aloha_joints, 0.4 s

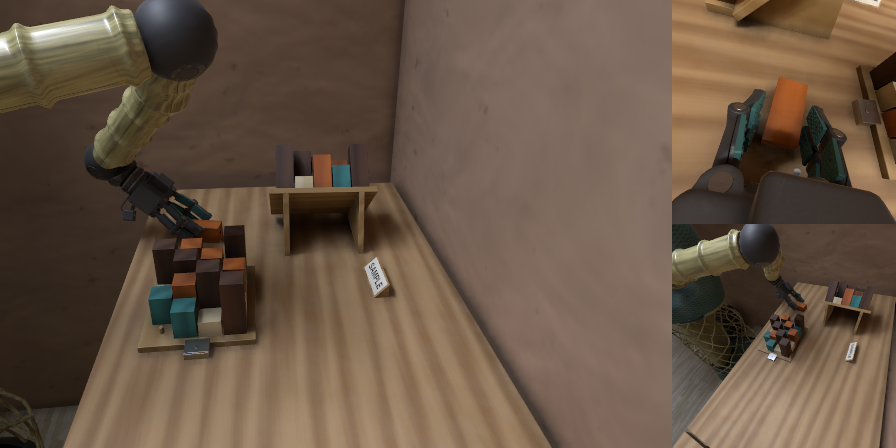R joints 103 14 51 120 -126 -94 150, 659 -47 32, 62 -45 -64, -60 -80 -1, 54. Torso joints 654. Base. Camera 335 -1075 591, 50 73 -47, 83 -55 3
[1.800, 0.243, 0.886, 2.097, -2.205, -1.648, 2.616, 0.49, 0.654, 0.000, 0.000, 0.000]

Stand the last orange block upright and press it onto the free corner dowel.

[1.800, 0.243, 0.885, 2.096, -2.205, -1.647, 2.616, 0.11, 0.655, 0.000, 0.000, 0.000]
